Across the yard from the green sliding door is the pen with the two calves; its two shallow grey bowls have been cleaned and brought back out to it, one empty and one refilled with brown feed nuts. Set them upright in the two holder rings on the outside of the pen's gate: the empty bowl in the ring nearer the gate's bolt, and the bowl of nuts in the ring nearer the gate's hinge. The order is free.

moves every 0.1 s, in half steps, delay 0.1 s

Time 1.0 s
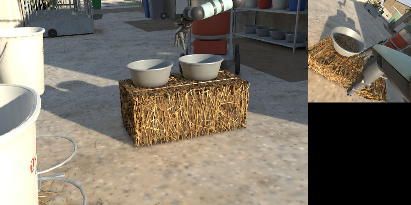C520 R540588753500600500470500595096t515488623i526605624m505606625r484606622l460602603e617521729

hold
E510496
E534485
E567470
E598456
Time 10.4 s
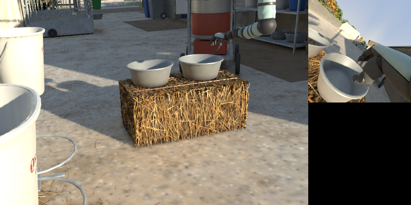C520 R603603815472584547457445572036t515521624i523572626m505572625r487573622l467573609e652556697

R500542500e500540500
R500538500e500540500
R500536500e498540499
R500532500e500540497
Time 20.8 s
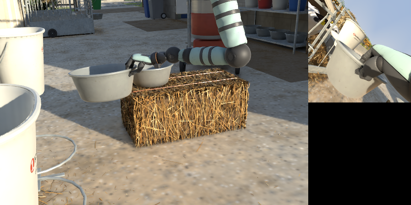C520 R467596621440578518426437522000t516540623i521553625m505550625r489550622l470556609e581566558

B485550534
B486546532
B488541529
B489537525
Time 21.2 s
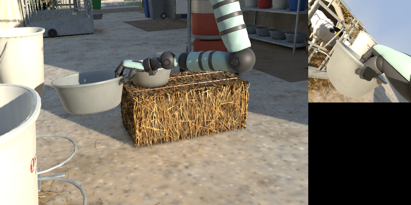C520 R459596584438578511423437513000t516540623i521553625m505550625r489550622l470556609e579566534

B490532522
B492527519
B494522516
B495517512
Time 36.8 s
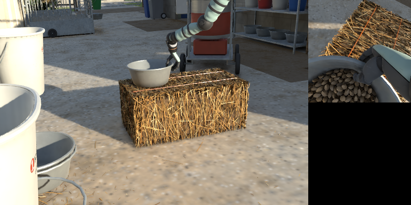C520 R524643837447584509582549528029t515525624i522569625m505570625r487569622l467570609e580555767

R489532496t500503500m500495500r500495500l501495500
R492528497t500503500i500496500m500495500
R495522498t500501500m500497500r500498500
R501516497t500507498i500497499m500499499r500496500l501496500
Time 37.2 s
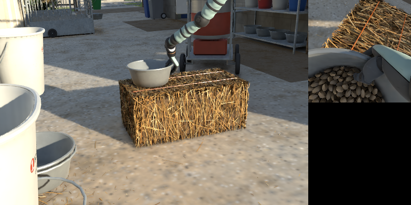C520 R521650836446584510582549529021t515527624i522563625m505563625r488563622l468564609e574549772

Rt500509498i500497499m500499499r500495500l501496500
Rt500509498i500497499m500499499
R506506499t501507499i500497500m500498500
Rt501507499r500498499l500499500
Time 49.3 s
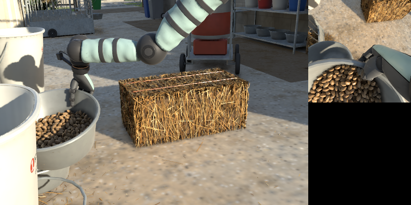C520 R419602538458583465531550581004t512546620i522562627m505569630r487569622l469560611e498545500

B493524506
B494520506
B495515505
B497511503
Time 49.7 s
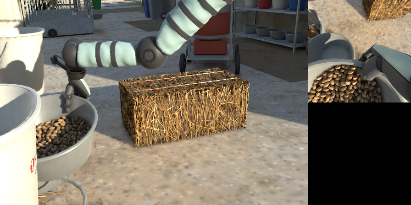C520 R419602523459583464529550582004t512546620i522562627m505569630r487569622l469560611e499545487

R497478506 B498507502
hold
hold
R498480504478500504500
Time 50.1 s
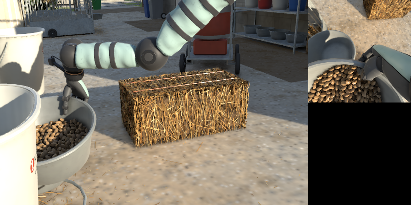C520 R419602519459583463528550582004t512546620i522562627m505569630r487569622l469560611e499545483

hold
hold
hold
hold
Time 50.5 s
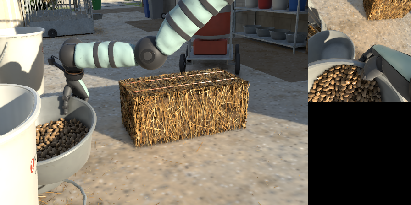C520 R419602519460584463529550582004t512546620i522562627m505569630r487569622l469560611e498545483

hold
R498484504 B501501500
B507504500
R496482502 B515510500
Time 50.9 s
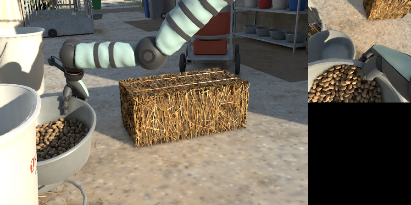C520 R418602519460584463529550582004t512546620i522562627m505569630r487569622l469560611e497545483

B518513500
B513509500
hold
hold
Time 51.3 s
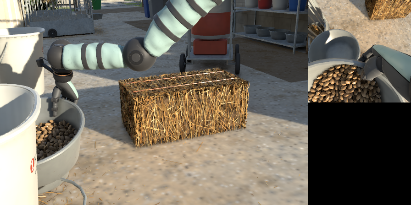C520 R410602516459583463528550582004t512546620i522562627m505569630r487569622l469559611e491545480

hold
hold
hold
hold
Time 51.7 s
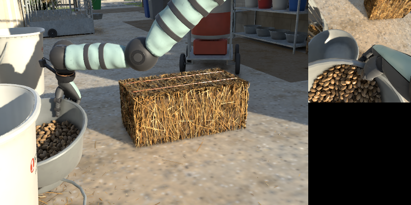C520 R412602517460584463529550582004t512546620i522562627m505569630r487569622l469559611e491545481

hold
hold
hold
R498484502
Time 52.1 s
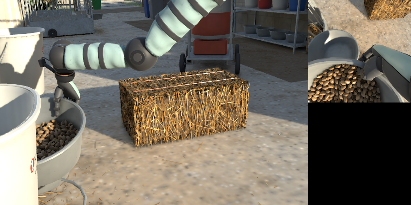C520 R412602517460584463529550582005t512546620i522562627m505569630r487569622l470559611e491545481

R496484496
R497484490
R494484477
R495486471
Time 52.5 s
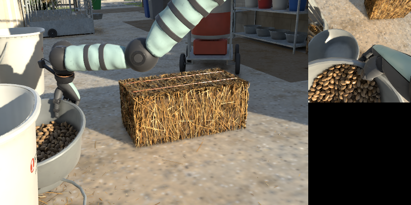C520 R411603515460584463529550582005t512546620i522562627m505569630r487569622l470559611e491545480

R495488465
R495488463
R493488461
R494488459
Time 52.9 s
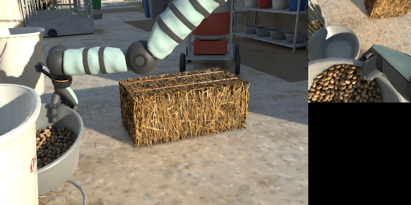C520 R411605507460584463529550582005t512546620i522562627m505569630r487569622l470559611e492546476

R494490459
R494490459
R496492459477502506500
R496494459
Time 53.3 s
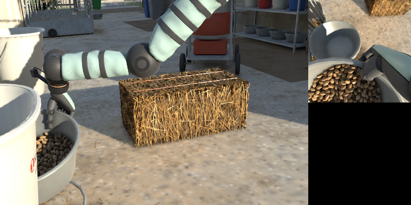C520 R410607498460584463529550582005t512546620i522562627m505569630r487569622l470559611e493547471

R497498464
R499502468477502506500
R502508476477508506500
R503514484480512504500
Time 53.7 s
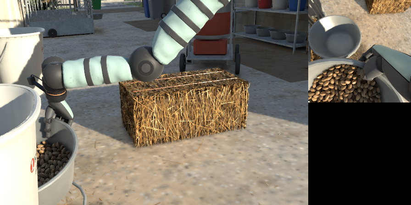C520 R411611490459584464530550581005t512546620i522562627m505569630r487569622l469559611e495549467

R505514490480512504500
R504514496479512506500
R506514497479512508500
R508516497477512508500
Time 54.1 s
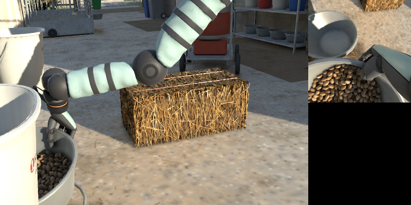C520 R413619488457585469538548579005t512546620i522562627m505569630r487569622l470559611e497551466

R504514498477512508500
R502512498479512508500
R500508498479510510500
R498504498477510510500
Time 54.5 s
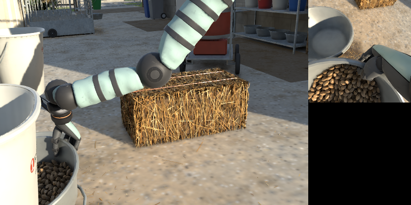C520 R416628488456586473545547576005t512546620i522563627m505569630r487569622l470559611e500553465

R500500502477512510500
R505498507
R505492511479512508500
hold
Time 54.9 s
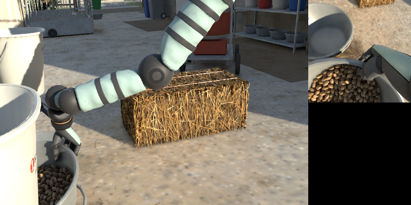C520 R416631486456585473545547576004t511546620i522562627m505569630r487569622l470559611e501554465

hold
hold
hold
R497482510
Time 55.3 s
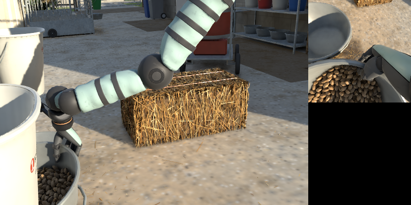C520 R417631486455586474547547574004t511546620i522561627m505568630r487569622l469559611e501554466

hold
hold
hold
R495490508
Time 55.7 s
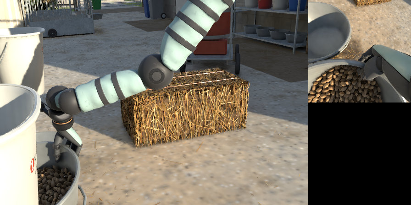C520 R417631486455585474548548574004t511546620i522561627m505568630r487569622l469559611e501555466

R495500506
R498512502
R504524500
R510530503
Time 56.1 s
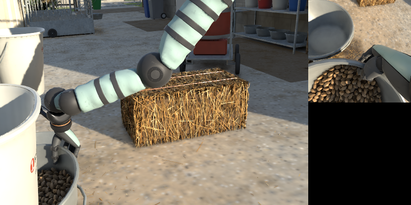C520 R415634485457586472544548576004t511546620i522561627m505569630r487569622l469559611e500554466

R511524513
R506514519483514509500
R500508518
R495504514483512509500
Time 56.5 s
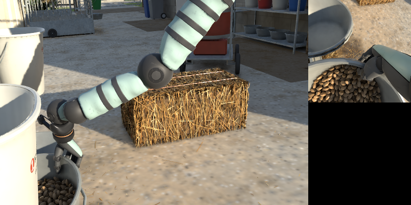C520 R417641484457586474545546576005t511546620i522561627m505569630r487569622l469559611e500554465

R491502513485512509500
R491504511485508509500
R492508503485502509500
R492502501
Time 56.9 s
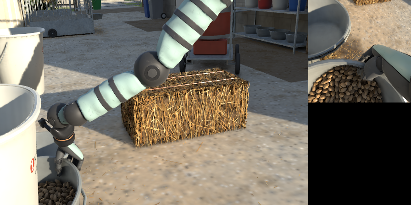C520 R417645486456586476549546574003t512545620i521559626m505566629r487567622l470558611e498552466

hold
hold
hold
hold
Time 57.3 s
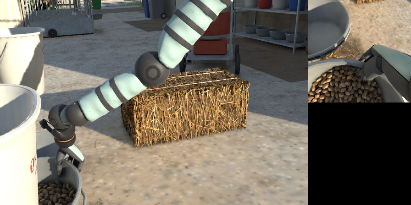C520 R417645486455586475549547574003t512545621i521559626m505566629r487567622l470558611e499553467

hold
Rt508527486i498476490m500477490
Rt507520491i498480492m500480491r500495498l501493498
Rt505513495i499484494m500482492r500496499
Rt504507498i499488496m500484494r500497499l501494498
Rt504505499i499489496m500485494r500498499
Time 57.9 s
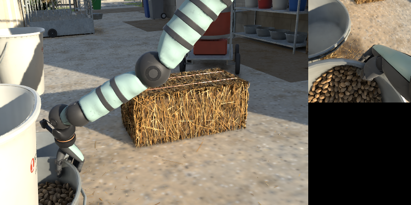C520 R417645486455586475548547574004t512544621i522560626m505566629r488566622l470558610e499553467

Rt503503500i499491497m500486495l501495499
Rt502503500i499492497m500487495r500499500l501496499
Rt502503500i499492498
Rt501503500i499493498
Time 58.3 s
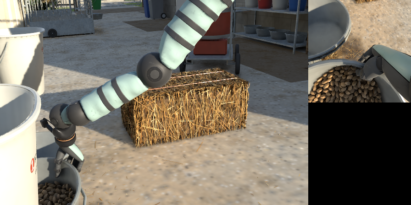C520 R416644487453584474548549573006t514541623i521559626m505564629r487566622l470558610e501554467

Rt500502500m500490497
Ri500495499
R497500492496500500500t500501499m500492497r500499500
hold
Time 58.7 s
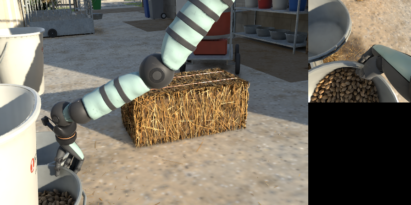C520 R416644487452584472548551572004t514542623i521558627m505562628r488566622l470558610e502555468

hold
Rt501499501m500491497
Rr500499500
hold
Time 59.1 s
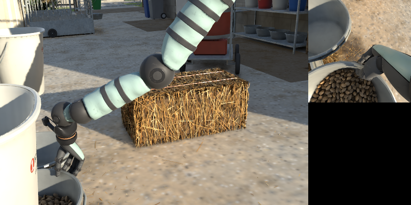C520 R417645487452583472547551572004t514541623i521558627m505562628r488565622l469559611e502555468

R491510487521500494500m500491496
Rr500498499
R495488486
R497498490
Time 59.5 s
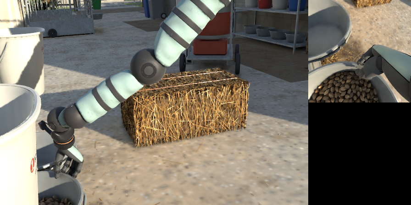C520 R416646487454587480548543576005t515541624i521559627m505562628r488565622l469560611e496551465

R495508488i500495498r500499500
Rr500499500
Ri500498499r500499500
hold
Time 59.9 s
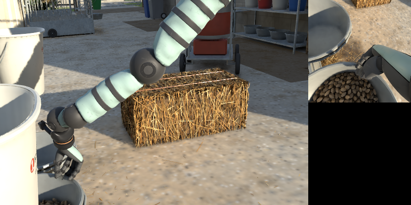C520 R416646487454587480549543576004t515540624i521556626m505564629r488566622l470554609e496550465

R497496490t500495500i500503500m500495497r500501500l499505501
R499490492t500483502i501514501m500508499r499506500l497516502
R501486494t500474501i502521501m500518499r499511499l496521501
R504490496t500477500i502522499m500514497l496521499
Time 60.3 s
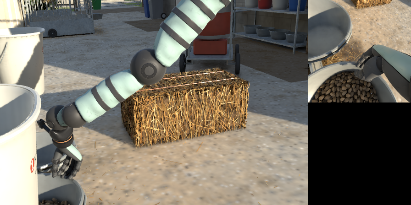C520 R415644486454586480548543576021t515530625i522564626m505569628r487571622l468564611e496551465

R510494503i501514499m500510497r499509499
R510490505m500503498l498508499
R505476507r500503500
R503462508
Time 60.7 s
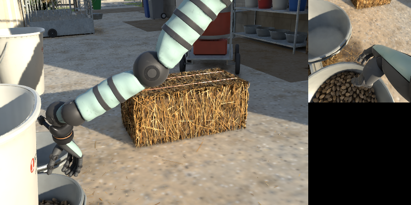C520 R416641487455587480549543576054t515512624i524582625m505582625r486582621l465582610e498552465

R507450513500496500500
R509440517500490500500
R507440517500482498500
R503448514500476498500
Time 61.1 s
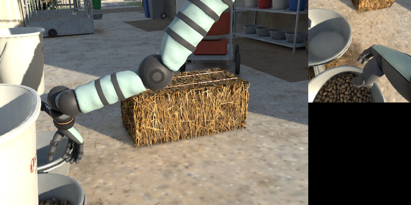C520 R418627490456587476543543579055t515512624i524582625m505582625r486582622l464583610e502555465

R501460510500478500500
R503474506500484500500
R504488502
R500496502
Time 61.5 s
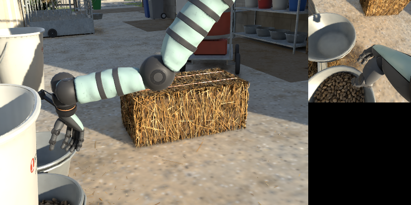C520 R418621491460587471533543584055t515512624i524582625m505582625r486582622l464583610e503556466

hold
hold
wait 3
R504500500
R508500503
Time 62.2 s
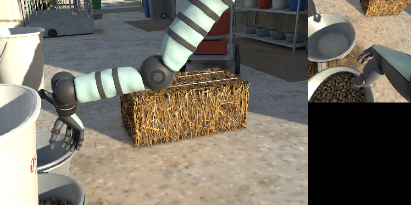C520 R418621491460587471533543584055t515512624i524582625m505582625r486582622l464583610e503556466

hold
hold
hold
hold
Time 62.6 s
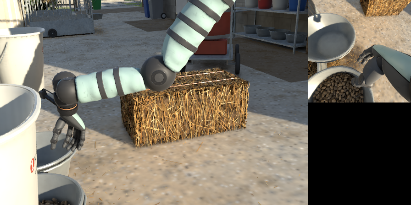C520 R419621492460587471533543584055t515512624i524582625m505582625r486582622l464583610e503556466

hold
hold
hold
hold
